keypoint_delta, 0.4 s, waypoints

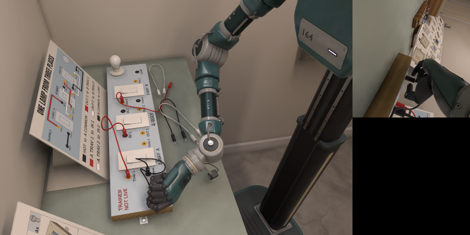R -78 734 406, -92 39 7, -8 -1 -100, 13, tips 17 27 106, 17 67 108, 6 44 71, -10 40 63, -21 39 57. Base. Camera 787, 1 72 69, 100 -1 0

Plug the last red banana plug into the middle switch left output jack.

R528480498505513495506512504t500500500i500501500m500500502r500500502l500500502 B500500500
